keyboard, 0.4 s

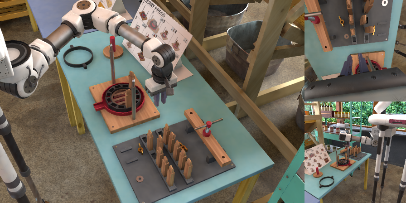R 56 945 893, 0 100 0, -85 0 -52, 19. Base. Camera 1135, 2 73 69, 100 -3 0

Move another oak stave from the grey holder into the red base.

> d26 f31 s51 e5
